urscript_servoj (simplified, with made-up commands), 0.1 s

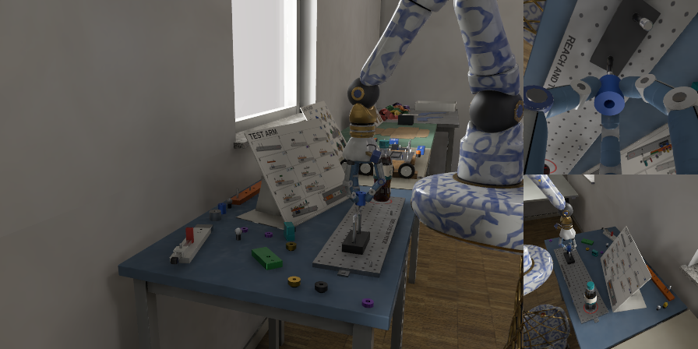R joints -59 22 -45 137 32 31 -12, 348 100 132, -1 1 -100, 100 1 -1, 19, tips 0 -18 146, 15 9 146, -15 9 146. Torso joints 582. Base. Camera 163 1164 445, 38 -90 -24, -92 -39 -2
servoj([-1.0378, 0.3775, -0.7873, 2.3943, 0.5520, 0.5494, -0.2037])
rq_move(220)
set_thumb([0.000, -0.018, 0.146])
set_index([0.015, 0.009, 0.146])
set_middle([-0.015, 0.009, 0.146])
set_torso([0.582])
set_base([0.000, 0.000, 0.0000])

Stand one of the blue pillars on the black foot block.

servoj([-1.0213, 0.3857, -0.7717, 2.3949, 0.5681, 0.5439, -0.2193])
rq_move(246)
set_thumb([0.000, -0.008, 0.142])
set_index([0.003, 0.000, 0.139])
set_middle([-0.003, 0.000, 0.139])
